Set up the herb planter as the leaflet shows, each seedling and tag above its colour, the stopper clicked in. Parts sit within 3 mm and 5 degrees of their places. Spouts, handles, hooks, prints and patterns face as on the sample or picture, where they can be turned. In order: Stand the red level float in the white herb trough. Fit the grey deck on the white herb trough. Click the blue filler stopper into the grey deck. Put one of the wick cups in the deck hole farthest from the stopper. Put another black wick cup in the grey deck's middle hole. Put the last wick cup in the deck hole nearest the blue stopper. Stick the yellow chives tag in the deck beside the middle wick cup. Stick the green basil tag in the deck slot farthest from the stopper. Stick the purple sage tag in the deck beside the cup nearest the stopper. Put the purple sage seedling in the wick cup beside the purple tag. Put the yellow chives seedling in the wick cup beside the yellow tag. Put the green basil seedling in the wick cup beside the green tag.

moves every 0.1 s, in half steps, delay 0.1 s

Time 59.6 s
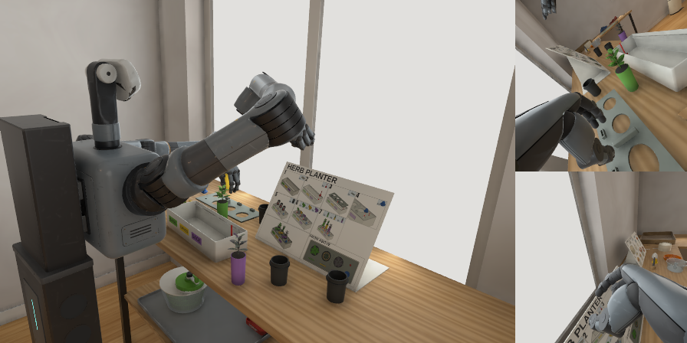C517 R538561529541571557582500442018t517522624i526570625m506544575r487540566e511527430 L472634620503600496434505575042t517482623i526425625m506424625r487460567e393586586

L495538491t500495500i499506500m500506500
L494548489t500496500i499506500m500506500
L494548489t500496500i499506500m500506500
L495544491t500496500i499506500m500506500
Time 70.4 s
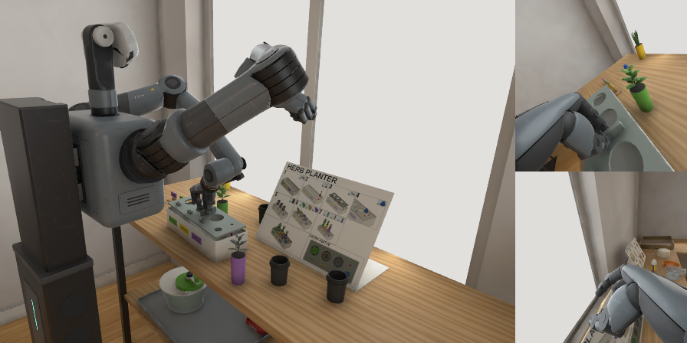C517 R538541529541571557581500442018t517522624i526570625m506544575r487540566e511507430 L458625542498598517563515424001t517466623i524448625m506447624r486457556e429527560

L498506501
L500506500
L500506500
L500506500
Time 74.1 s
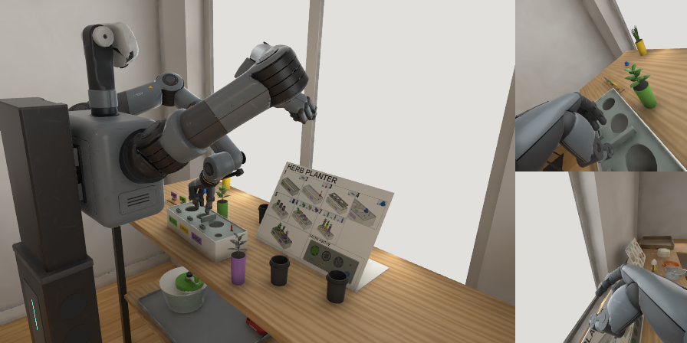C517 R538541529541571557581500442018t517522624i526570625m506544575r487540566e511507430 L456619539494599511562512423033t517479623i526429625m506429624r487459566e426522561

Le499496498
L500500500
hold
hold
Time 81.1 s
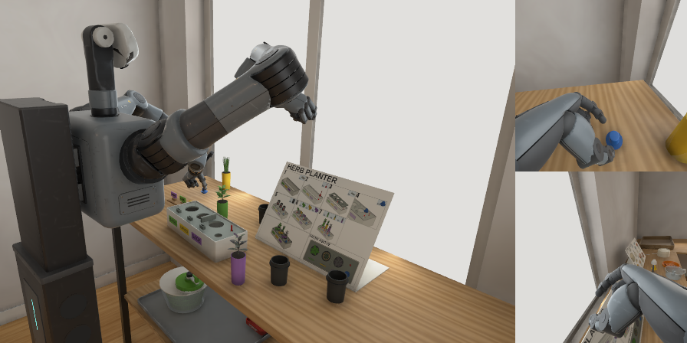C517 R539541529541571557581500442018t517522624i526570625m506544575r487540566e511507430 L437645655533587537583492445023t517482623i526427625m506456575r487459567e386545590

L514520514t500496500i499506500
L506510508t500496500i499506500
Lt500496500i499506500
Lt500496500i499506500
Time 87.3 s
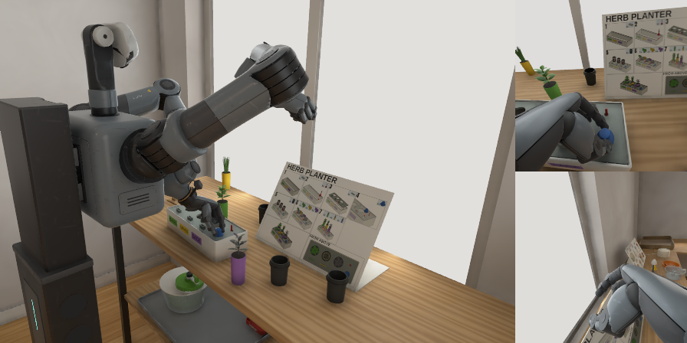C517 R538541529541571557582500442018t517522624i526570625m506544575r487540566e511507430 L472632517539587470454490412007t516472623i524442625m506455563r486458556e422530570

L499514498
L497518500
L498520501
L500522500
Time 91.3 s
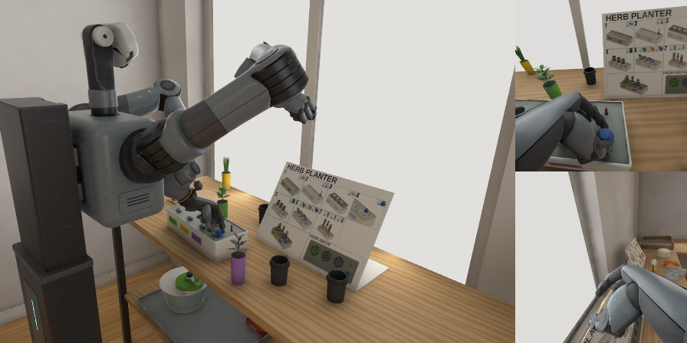C517 R538541529541571557581500442018t517522624i526570625m506544575r487540566e511507430 L471633517539587470454490412011t516475624i525440625m506455563r486458556e422531570

L494488505t500507500i501489500m500501504r500501504
L486484508t501512500i502484500m500502507r500502506
L479476515t500509500m500502507r500502507
L474472519t501504500m500500506r500501506
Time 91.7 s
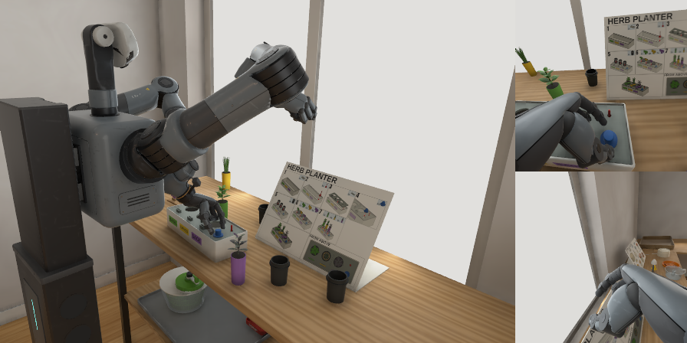C517 R539541529541571557582500442018t517522624i526570625m506544575r487540566e511507430 L469629518539587470454490412028t517485624i526425625m506457570r487460562e418527571

L474472516t500499500m500499505r500500504
L477476513r500500503
L486486508
Lm500500501
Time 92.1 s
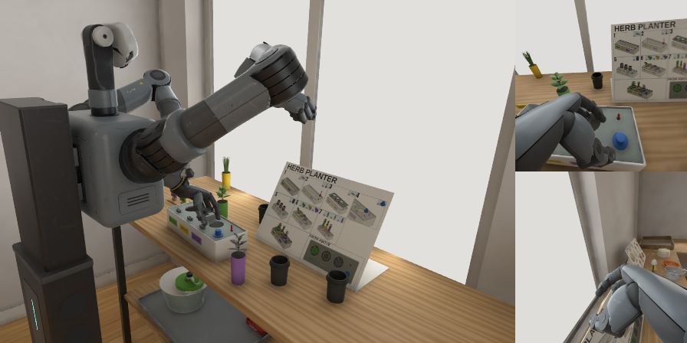C517 R538541529541571557582500442018t517522624i526570625m506544575r487540566e511507430 L464624521539587470454490412028t517485624i526423625m506456574r487460566e412522574

hold
hold
L511494517500498500500t500505500i500495500
L522488534501494502500t500510500i501489500
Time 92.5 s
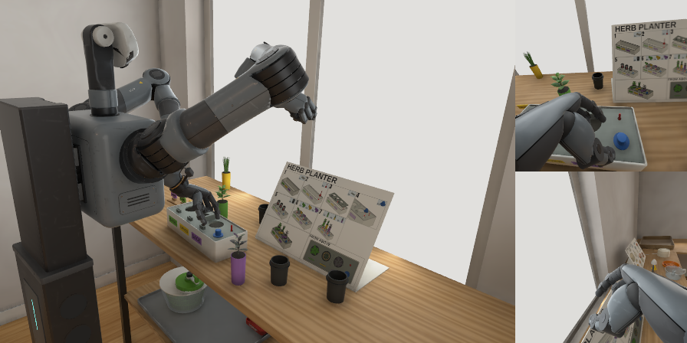C517 R539541529541571557581500442018t517522624i526570625m506544575r487540566e511507430 L465624523539587470455490412030t517485624i526422625m506456575r487460567e411521574

L534478555503488500500t500515500i501485500
L542472569503486500500
L550466578503486500500e464470503
L552464581503484500500
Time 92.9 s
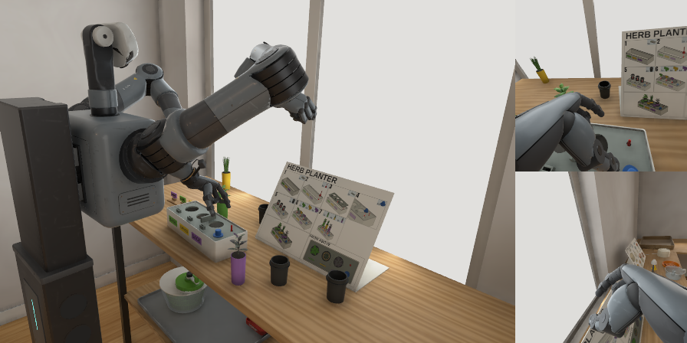C517 R538541529541571557582500442018t517522624i526570625m506544575r487540566e511507430 L474618537541588475463491407051t516500624i528408625m506456575r487460567e404516576

L554466583503484500500
L553470585504484502500
L555476587504484502500
L556484588503484500500e503504500
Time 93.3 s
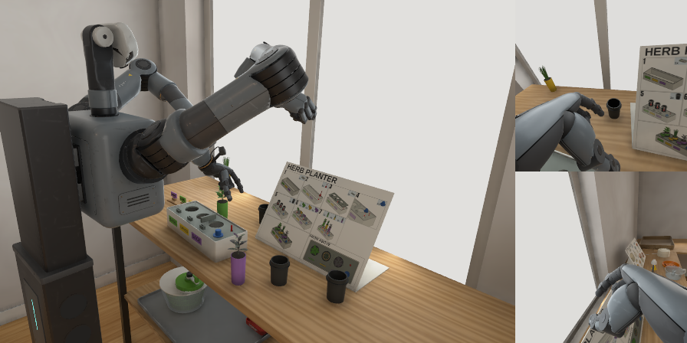C517 R538541529541571557582500442018t517522624i526570625m506544575r487540566e511507430 L485612555543589482475493403052t516500624i528407625m506456575r487460567e400514576

L555500587503484500500e516514500
L554516583503484500500e527526501
L546538573503484500500
L536554558503488500500
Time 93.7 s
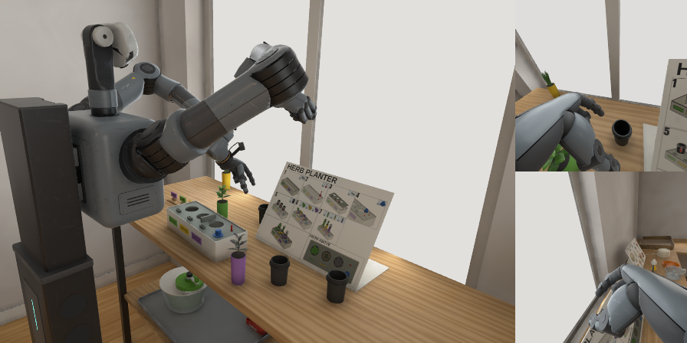C517 R538541529541571557581500442018t517522624i526570625m506544575r487540566e511507430 L497615573544589489486494401052t516500624i528407625m506456575r487460567e405519577

L523554538503492500500
L512542521503494500500
L505524509
hold
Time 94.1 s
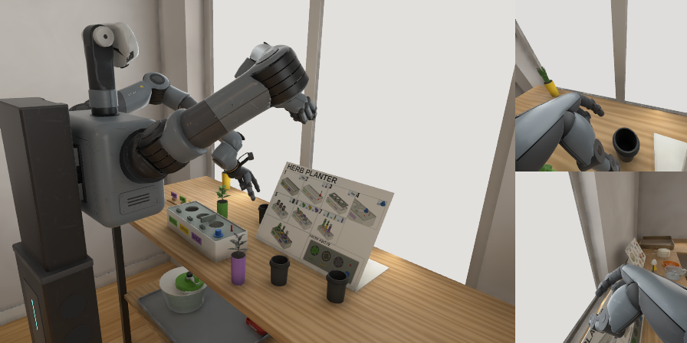C517 R539541529541571557581500442018t517522624i526570625m506544575r487540566e511507430 L500624579544590492491496401052t516500624i528407625m506456575r487460567e410526577

hold
hold
L507508497t500498500i500501500
L516518495t501496500i500503500
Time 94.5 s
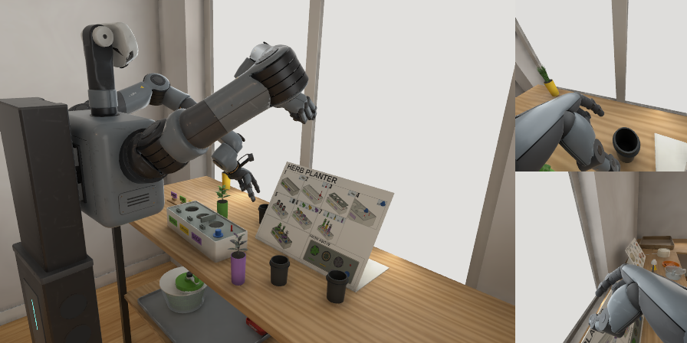C517 R538541529541571557582500442018t517522624i526570625m506544575r487540566e511507430 L501625579544590492491496400052t517500624i528408625m506456575r487460567e411527576

L525526493499500498500t500496500
L528530493t500496500i500503500
L526532494t500496500i500503500
L526532494i500503500
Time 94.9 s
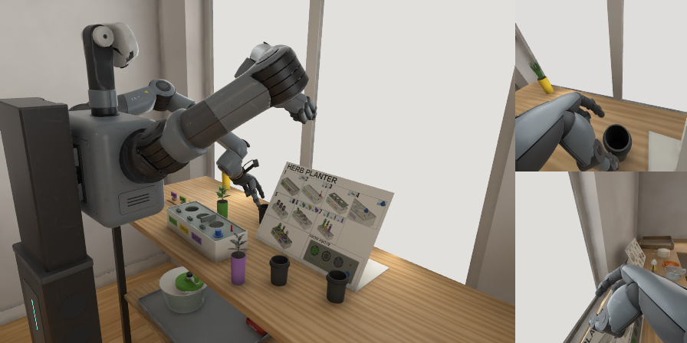C517 R539541529541571557581500442018t517522624i526570625m506544575r487540566e511507430 L507631577544589492491495401045t517495624i527411625m506456575r487460567e416533575

L523526497t500497500i500503500
L517520496t500497500i500504500
L509510498
Lt500498500i500504500
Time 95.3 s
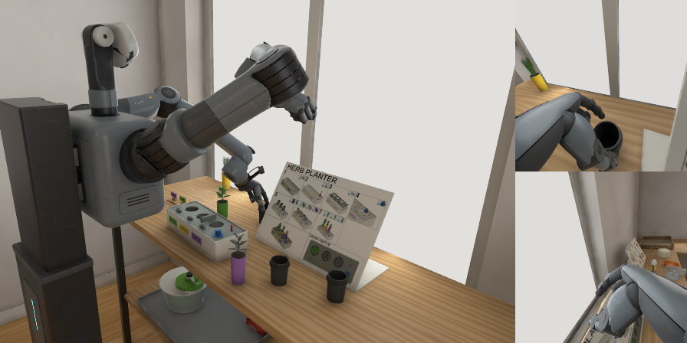C517 R539541529541571557581500442018t517522624i526570625m506544575r487540566e511507430 L510635577544589492491496401039t517492624i527416625m506456575r487460567e420537573

Lt500498500i500504500
Li500504500
Lt500498500i500504500
Lt500497500i500505500
Li500505500
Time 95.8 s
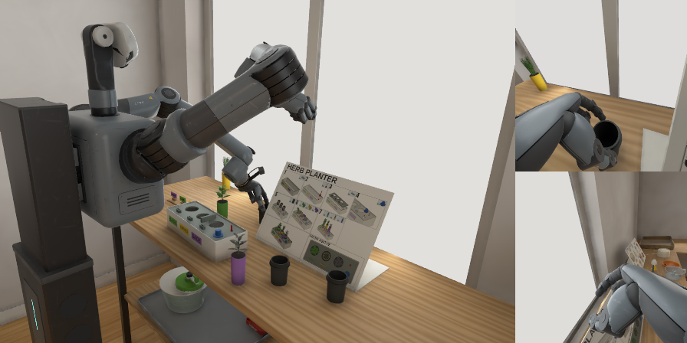C517 R538541529541571557582500442018t517522624i526570625m506544575r487540566e511507430 L510635577545589492491496401033t517489624i526422625m506456575r487460567e420537573

L500500500t500497500i500506500
Lt500499500i500503500
Lt500495500i500506499m500500498r500500499
Lt500490499i499509498m500500497r500500497
Lt500489499i499509498m500500497
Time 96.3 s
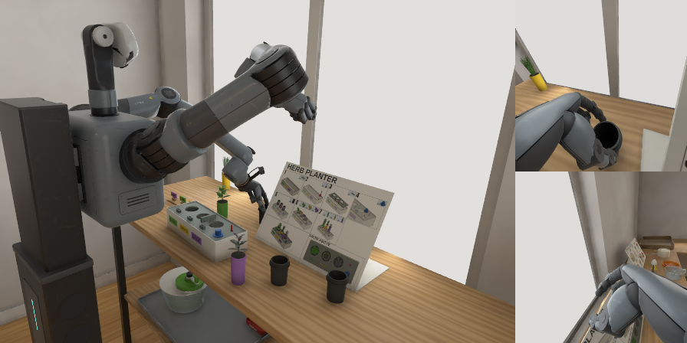C517 R538541529541571557581500442018t517522624i526570625m506544575r487540566e511507430 L510635577545589492491496401031t517488624i526425625m506456573r487460565e420537573

Lt501487499i499511498m500500497r500500497
Lm500500497r500500497
Lm500500497r500500497
Lm500500497r500500497
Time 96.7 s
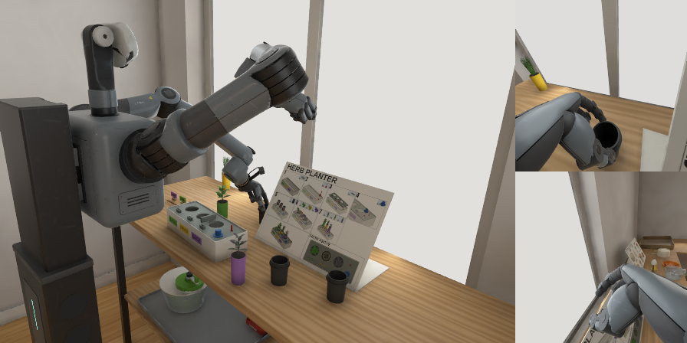C517 R538541529541571557581500442018t517522624i526570625m506544575r487540566e511507430 L510635577545589492491496401030t516487624i526425625m506456569r487460561e420537573

hold
L500498500m500500497r500499497
L499484498
L495466494t502489499m500500497
L482446478500498500500t503489499m500499498r500499499
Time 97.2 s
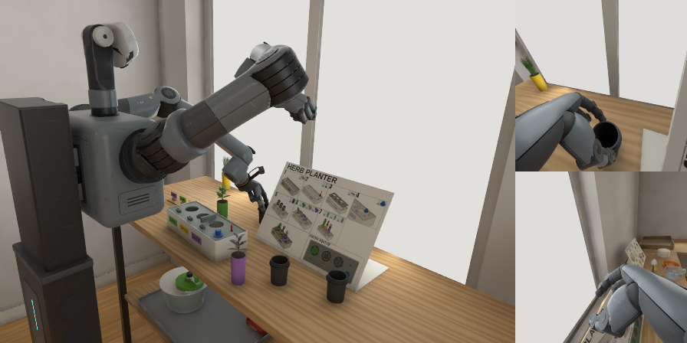C517 R539541529541571557581500442018t517522624i526570625m506544575r487540566e511507430 L510633576545589492491496401030t516487624i526425625m506456566r487459558e419535573

L469438458500494500500
L458438439500492500500e487440490
L450442425501492502500
L443446420501492502500
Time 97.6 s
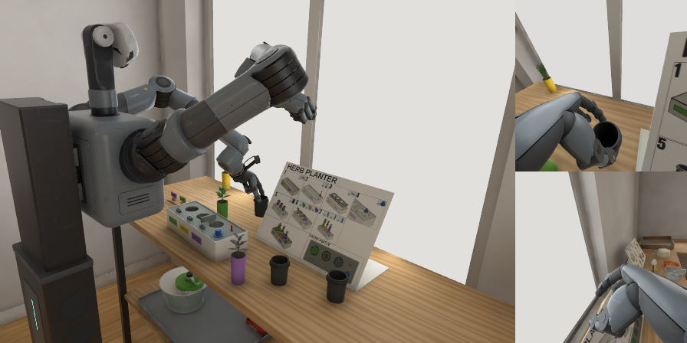C517 R538541529541571557581500442018t517522624i526570625m506544575r487540566e511507430 L503620567545589494495496400030t517487624i526425625m506455564r487458557e416523572

L439452421498492501500
L431456430498490501500
L421458438500488503500
L411462454501488502500
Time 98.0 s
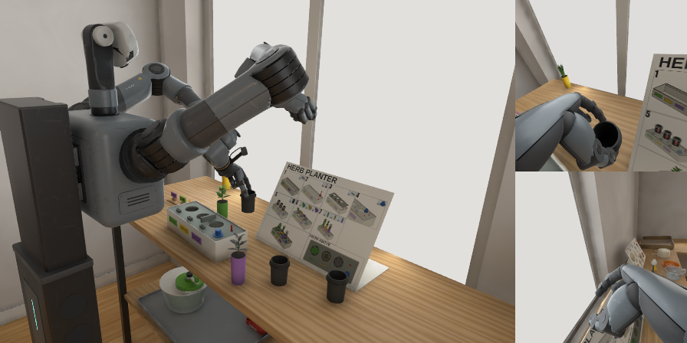C517 R539541529541571557582500442018t517522624i526570625m506544575r487540566e511507430 L489610551545589497502496400030t517487624i526425625m506455564r487458557e412514569

L402466471500488500500
L396474499498488501500e442464508
L397484522500488503500
L401494544500488503500
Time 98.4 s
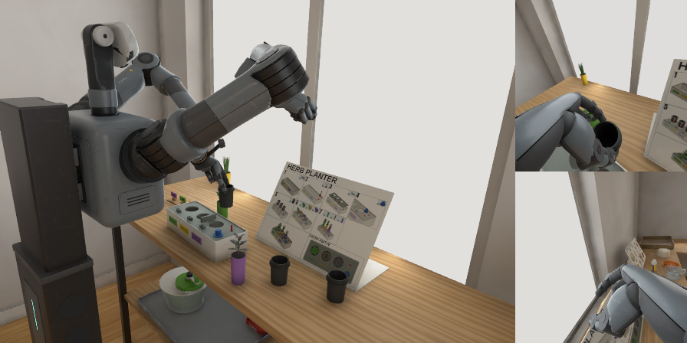C517 R539541529541571557582500442018t517522624i526570625m506544575r487540566e511507430 L469604547545589501510496401030t517487624i526425625m506455564r487458557e401506571

L407504557498488501500
L413516567498488501500
L422526568501490502500
L434538558501492502500e437516517
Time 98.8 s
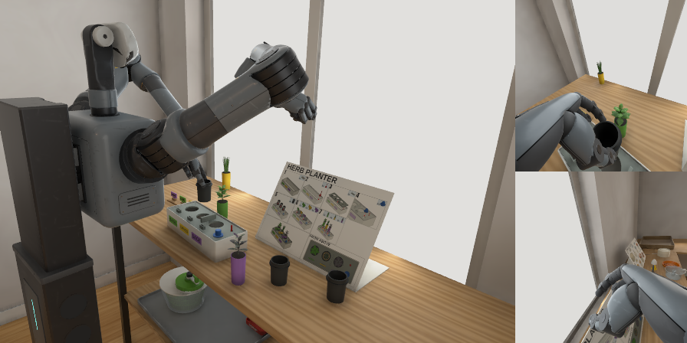C517 R538541529541571557582500442018t517522624i526570625m506544575r487540566e511507430 L449605560545589504519495402030t517487624i526425625m506455564r487458557e380508578

L447546545501492502500
L469544528
L486536511
L497520503
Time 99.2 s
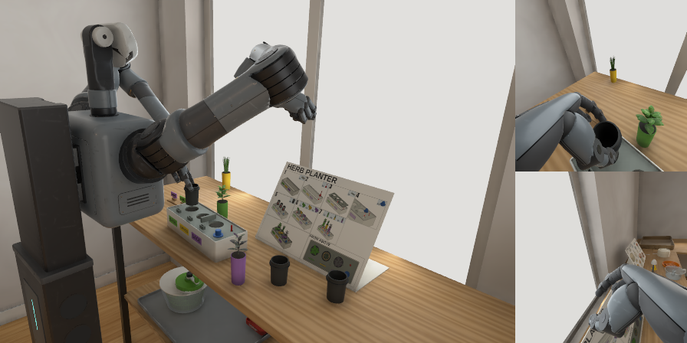C517 R538541529541571557582500442018t517522624i526570625m506544575r487540566e511507430 L440614568544590506522495403030t517487624i526425625m506455564r487458557e377512581

L500506500
hold
hold
L500512500498500501500
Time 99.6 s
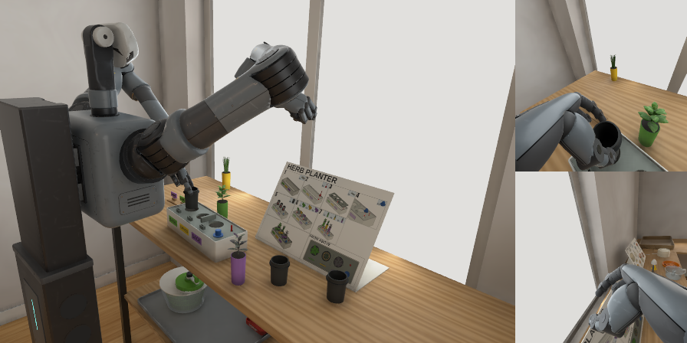C517 R538541529541571557581500442018t517522624i526570625m506544575r487540566e511507430 L439616568544590506523496403030t517487624i526425625m506455564r487458557e378512581

L500524500
L500532500498500501500
L502534499
L499536498
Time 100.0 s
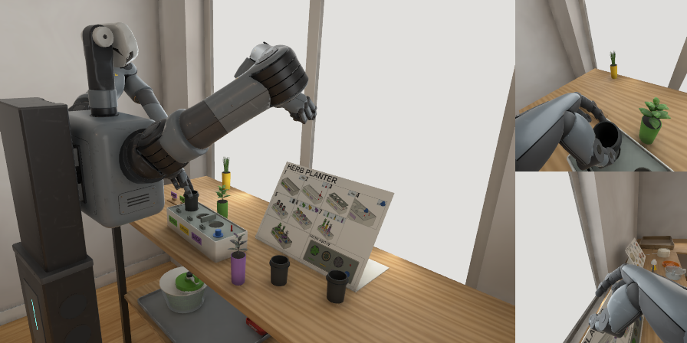C517 R538541529541571557581500442018t517522624i526570625m506544575r487540566e511507430 L440621568543590505523495403030t517487624i526425625m506455564r487458557e382516583

L499536498
L500534500
L500532500
L500524500
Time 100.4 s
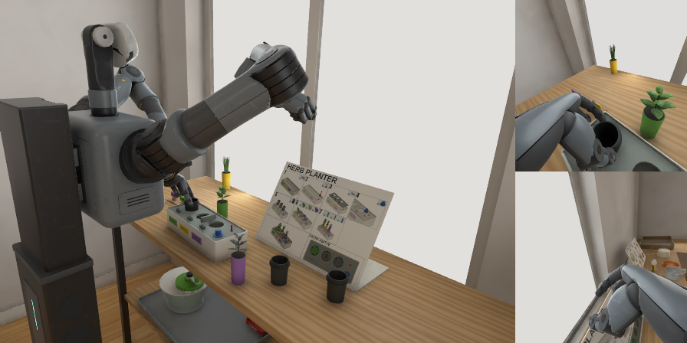C517 R538541529541571557581500442018t517522624i526570625m506544575r487540566e511507430 L440629568543590506523495403030t517487624i526425625m506455564r487458557e387522584

L499518498
L500512500
L499510498
hold
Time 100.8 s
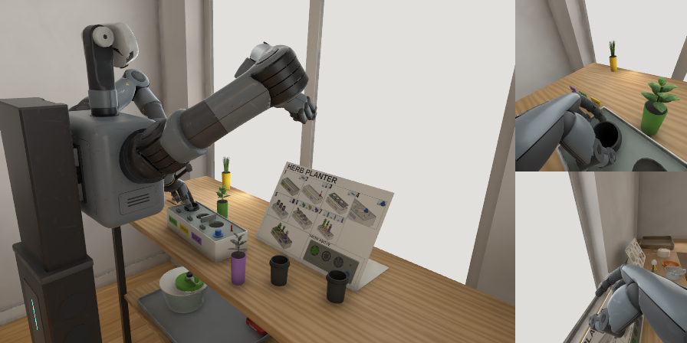C517 R538541529541571557581500442018t517522624i526570625m506544575r487540566e511507430 L440633568543590506523495403030t517487624i526425625m506455564r487458557e389524585

L500502500
hold
hold
L500500500t501492499i499508499r500499499
Lt501497500i500503500r500499500
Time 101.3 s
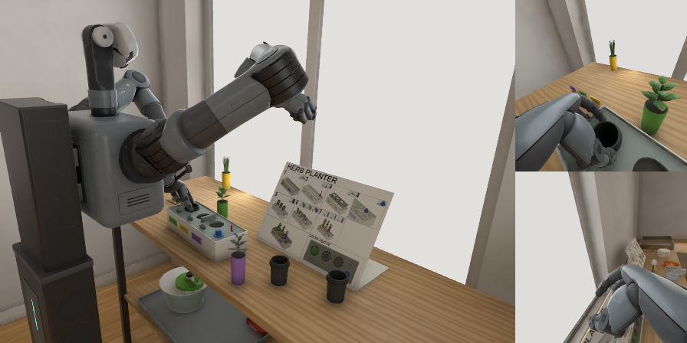C517 R538541529541571557582500442018t517522624i526570625m506544575r487540566e511507430 L440633568543590505523495403030t517487624i526425625m506455564r487458557e389524585

Lt500501500i500499500r500501500
L500498500t500501500i500499500r500501501
L500496500t500502500i500498500
L497492500t500502500i500498500
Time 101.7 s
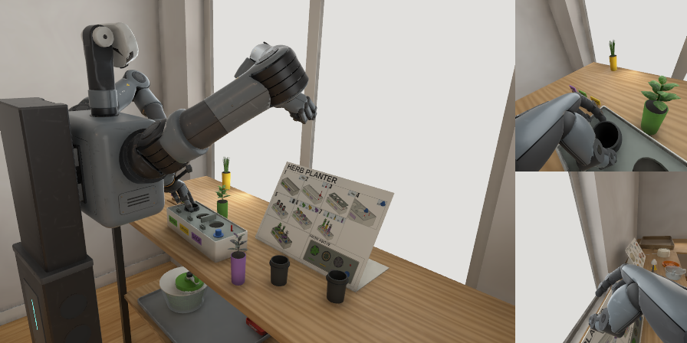C517 R538541529541571557581500442018t517522624i526570625m506544575r487540566e511507430 L440633568543590505523495403033t517489624i526423625m506455564r487458557e389524585

L490486498t500505500i501493500m500500502r500500501e492484496
L482480497t500510500i501488500m500501505r500501505
L471468495t500511500i501487500m500500506r500502506
L468460490499502498500t500506500m500500506r500501506
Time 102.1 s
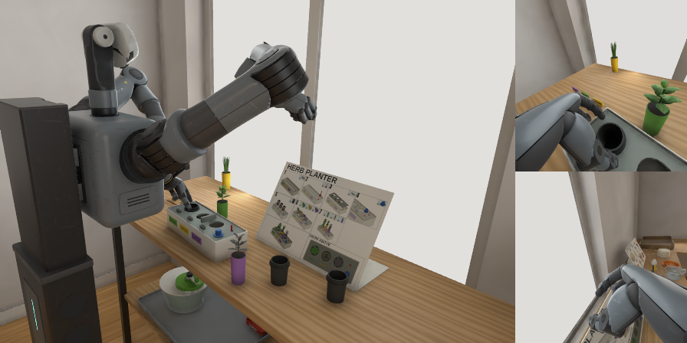C517 R539541529541571557581500442018t517522624i526570625m506544575r487540566e511507430 L436628567543590505523495403048t517498624i527411625m506456568r487460562e385520584

L500462469497514497500m500500505r500500504e490462485
L540472447496526495500m500501504r500500503e549454468
L567478436498532494500e570462466
L576478431498534494500m500500502e557480472
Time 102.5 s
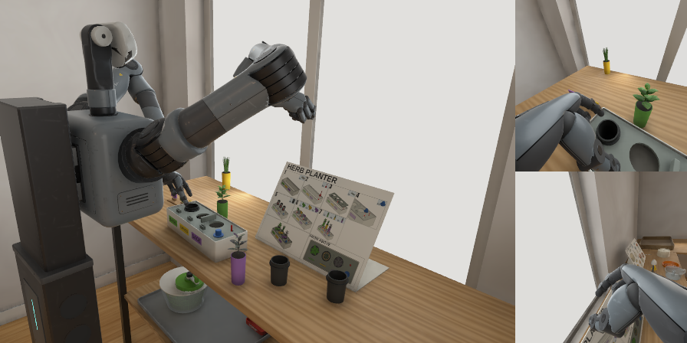C517 R538541529541571557582500442018t517522624i526570625m506544575r487540566e511507430 L442622558546589497507493400051t517500624i528408625m506457574r487460566e390512579

L577478430498534494500e546490478
L574480433495532494500e544492478
L574480433495532494500
L578480432497532493500
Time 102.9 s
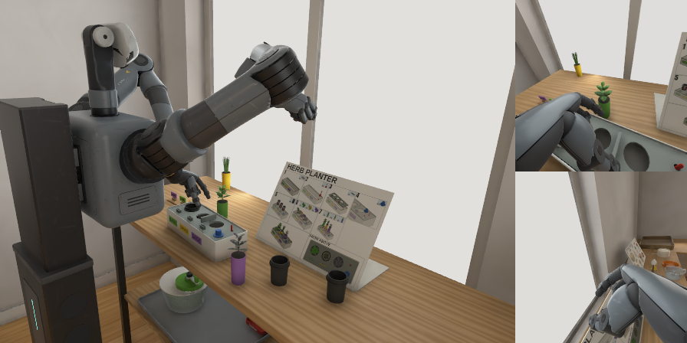C517 R538541529541571557581500442018t517522624i526570625m506544575r487540566e511507430 L458617542547586483482491402052t517500624i528408625m506456575r487460566e400510574

L580484430497532493500
L579486429495532494500
L577486430495532494500e540502476
L577488433497532493500e541504475
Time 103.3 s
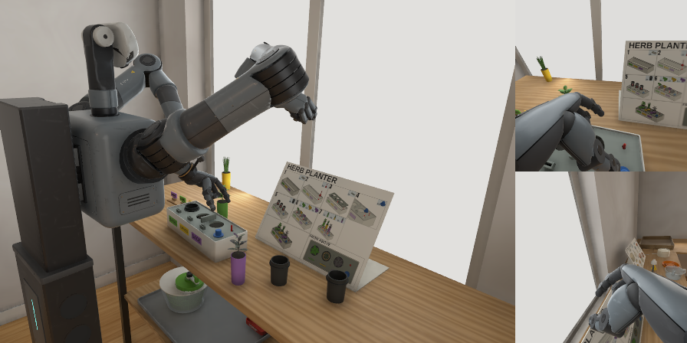C517 R539541529541571557581500442018t517522624i526570625m506544575r487540566e511507430 L475614527545584470460490409052t517500624i528408625m506456575r487460566e409510569

L578492432497532493500e542510476
L580496430495532494500e542516476
L580502430495532494500e544522475
L578508432497532493500e547528472
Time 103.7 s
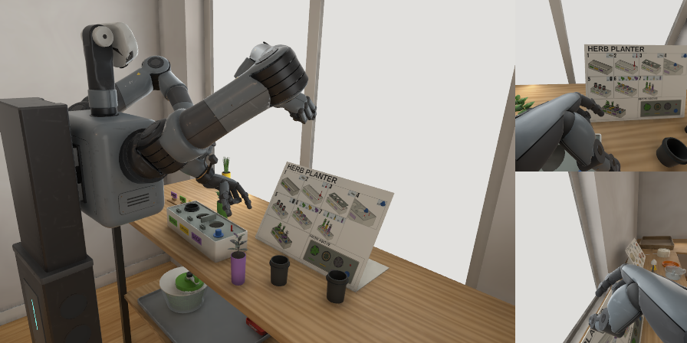C517 R538541529541571557581500442018t517522624i526570625m506544575r487540566e511507430 L492613511540581458439489422052t517500624i528408625m506456575r487460566e419513563

L577518433497532493500e550534473
L577528436497532493500e550542470
L569542442497530493500
L559552452498526494500
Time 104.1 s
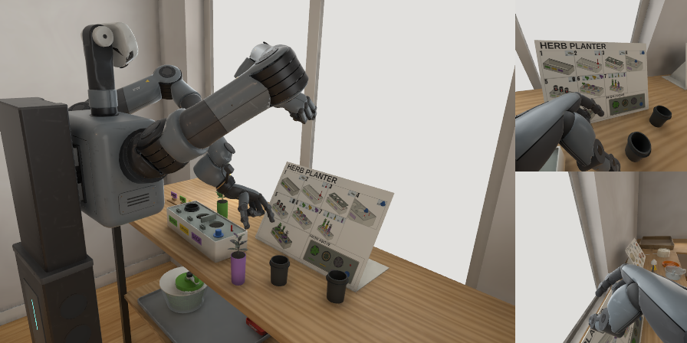C517 R538541529541571557581500442018t517522624i526570625m506544575r487540566e511507430 L508619497533578447422491438052t517500624i528408625m506456575r487460566e430522556

L542548466497520497500
L525538480497512497500
L512520493500506497500
L503508500
